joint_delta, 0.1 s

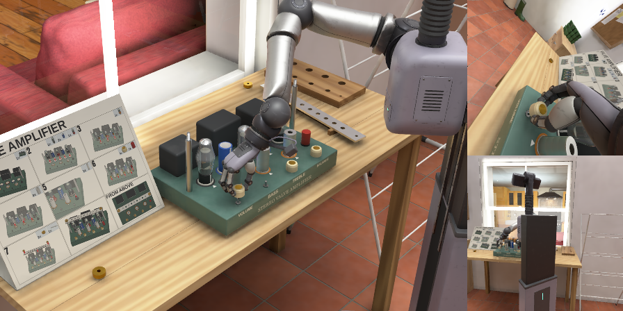R joints 104 11 59 104 54 47 -96, 467 123 104, 0 0 -100, 87 49 0, 23, tips 12 19 104, 20 54 105, 5 55 105, -8 36 46. Torso joints 816. Base. Camera 428 1498 1080, 3 -84 -54, -100 -5 2

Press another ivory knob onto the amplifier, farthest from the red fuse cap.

R496500498500494499503485t501511498i499495498m500495498r500500500 B500500500
